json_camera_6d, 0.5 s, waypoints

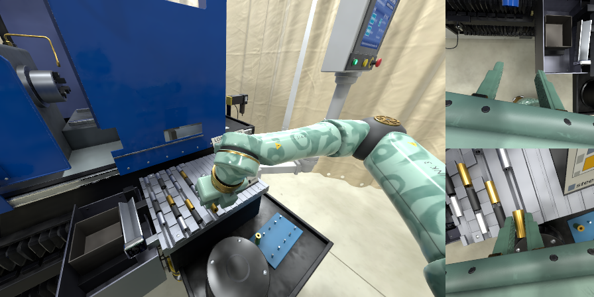R -28 149 411, -27 66 70, 87 -14 47, 17. L -413 135 95, -20 54 82, 92 -18 35, 50. Base. Head -23 29. Camera 542, 0 -88 -48
{"right": {"position": [-0.028, 0.149, 0.411], "rotation": [-0.408, -0.740, 0.535, 0.871, -0.141, 0.470], "gripper": 0.017}, "left": {"position": [-0.413, 0.135, 0.095], "rotation": [-0.335, -0.821, 0.461, 0.921, -0.182, 0.345], "gripper": 0.050}, "base": [0.000, 0.000, 0.000], "head": [-0.399, 0.499]}

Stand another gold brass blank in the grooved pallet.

{"right": {"position": [-0.040, 0.152, 0.431], "rotation": [-0.508, -0.759, 0.407, 0.818, -0.276, 0.505], "gripper": 0.000}, "left": {"position": [-0.413, 0.135, 0.095], "rotation": [-0.335, -0.820, 0.463, 0.921, -0.182, 0.343], "gripper": 0.050}, "base": [0.000, 0.000, 0.000], "head": [-0.399, 0.499]}
